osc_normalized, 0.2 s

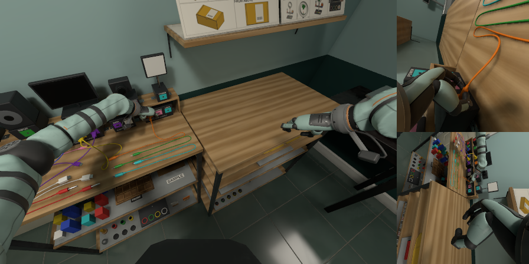R 437 -295 1027, 40 -16 -90, 37 93 0, 14, tips 14 20 91, 14 58 92, 6 36 62. L 675 239 855, 35 17 -92, -42 91 0, 2, tips 15 -29 90, 16 -48 91, 6 -38 53. Base. Head 0 41. Camera 142 -1 1365, 66 0 -75, 0 -100 0

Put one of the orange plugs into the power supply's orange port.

[-0.001, -0.002, 0.000, 0.000, 0.000, 0.000, 0.63, 0.000, 0.000, 0.000, 0.000, 0.000, 0.000, 0.000, 0.000, 0.000, 0.013, 0.007, 0.000, 0.001, 0.001, -0.049, 1.00, 0.001, -0.006, -0.003, 0.001, 0.006, -0.004, 0.000, 0.000, 0.000, 0.000, 0.000, 0.000, 0.000, 0.000]
